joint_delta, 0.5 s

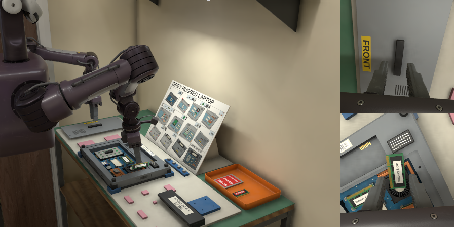R joints 114 12 -123 109 -57 3 23, 444 -27 866, 17 1 -98, -33 -94 -7, 36. L joints 110 79 -122 94 -77 3 -72, 423 478 851, 0 0 -100, 8 -100 0, 29. Torso joints 684. Base. Camera -70 -1274 1564, 43 83 -36, 89 -46 1

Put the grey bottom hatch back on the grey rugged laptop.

R483495488485512485481500 L500499500499500500500500 B500500500
